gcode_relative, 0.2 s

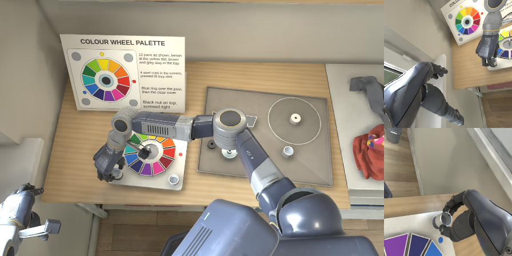R 441 186 826, -1 0 -100, -45 89 0, 26, tips 15 26 124, 24 67 125, 6 67 125, -11 43 56, -22 42 51. L 316 354 1051, 0 0 -100, -100 0 0, 96, tips 15 12 123, 21 -106 124, 4 -106 125, -13 -107 122, -28 -104 102. Base. Camera 70 39 1847, 39 -13 -91, -33 -95 0

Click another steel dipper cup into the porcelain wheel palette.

T1 G91 G1 X1.3 Y3.4 Z-11.2 A0.0 B0.0 C0.0 S11.3
